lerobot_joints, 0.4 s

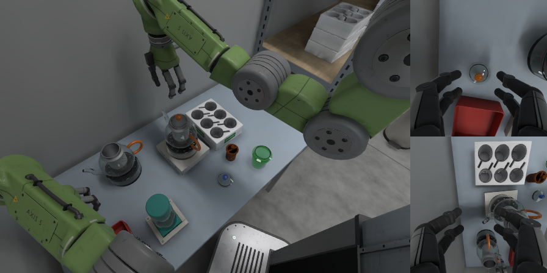R joints 15 1 83 28 119 148 -48, 537 -316 236, 0 0 -100, -89 46 0, 59, tips 19 -38 146, 18 37 146, -18 37 146, -18 -38 146. L joints -9 29 31 31 35 -110 116, 627 114 63, 0 0 -100, -30 -95 0, 64, tips 18 40 147, 18 -40 147, -18 -40 147, -18 40 147. Torso joints 786. Base. Camera 234 121 675, 21 -54 -81, -93 -38 1
{"right_j1.pos": 14.5, "right_j2.pos": 1.1, "right_j3.pos": 83.3, "right_j4.pos": 28.4, "right_j5.pos": 119.4, "right_j6.pos": 148.4, "right_j7.pos": -47.7, "right_grip.pos": 47, "right_thumb_x.pos": 18.8, "right_thumb_y.pos": -37.7, "right_thumb_z.pos": 146.0, "right_index_x.pos": 18.4, "right_index_y.pos": 37.3, "right_index_z.pos": 146.3, "right_middle_x.pos": -18.4, "right_middle_y.pos": 37.2, "right_middle_z.pos": 146.3, "right_ring_x.pos": -18.4, "right_ring_y.pos": -37.6, "right_ring_z.pos": 146.4, "left_j1.pos": -8.7, "left_j2.pos": 29.1, "left_j3.pos": 30.5, "left_j4.pos": 30.6, "left_j5.pos": 35.3, "left_j6.pos": -109.7, "left_j7.pos": 116.3, "left_grip.pos": 50, "left_thumb_x.pos": 18.4, "left_thumb_y.pos": 40.1, "left_thumb_z.pos": 146.8, "left_index_x.pos": 18.4, "left_index_y.pos": -39.6, "left_index_z.pos": 146.9, "left_middle_x.pos": -18.4, "left_middle_y.pos": -39.6, "left_middle_z.pos": 146.9, "left_ring_x.pos": -18.4, "left_ring_y.pos": 39.6, "left_ring_z.pos": 146.9, "t1.pos": 785.9, "forward.pos": 0.0, "left.pos": 0.0, "turn_left.pos": 0.0}

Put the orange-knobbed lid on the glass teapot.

{"right_j1.pos": 14.5, "right_j2.pos": 1.1, "right_j3.pos": 83.4, "right_j4.pos": 28.4, "right_j5.pos": 119.4, "right_j6.pos": 148.4, "right_j7.pos": -47.7, "right_grip.pos": 47, "right_thumb_x.pos": 18.8, "right_thumb_y.pos": -37.9, "right_thumb_z.pos": 146.0, "right_index_x.pos": 18.4, "right_index_y.pos": 37.7, "right_index_z.pos": 146.3, "right_middle_x.pos": -18.4, "right_middle_y.pos": 37.6, "right_middle_z.pos": 146.3, "right_ring_x.pos": -18.4, "right_ring_y.pos": -37.9, "right_ring_z.pos": 146.4, "left_j1.pos": -8.6, "left_j2.pos": 33.1, "left_j3.pos": 22.5, "left_j4.pos": 28.1, "left_j5.pos": 31.0, "left_j6.pos": -100.6, "left_j7.pos": 112.0, "left_grip.pos": 51, "left_thumb_x.pos": 18.4, "left_thumb_y.pos": 40.5, "left_thumb_z.pos": 146.1, "left_index_x.pos": 18.4, "left_index_y.pos": -39.9, "left_index_z.pos": 146.9, "left_middle_x.pos": -18.4, "left_middle_y.pos": -39.9, "left_middle_z.pos": 146.9, "left_ring_x.pos": -18.4, "left_ring_y.pos": 40.0, "left_ring_z.pos": 146.9, "t1.pos": 786.0, "forward.pos": 0.0, "left.pos": 0.0, "turn_left.pos": 0.0}
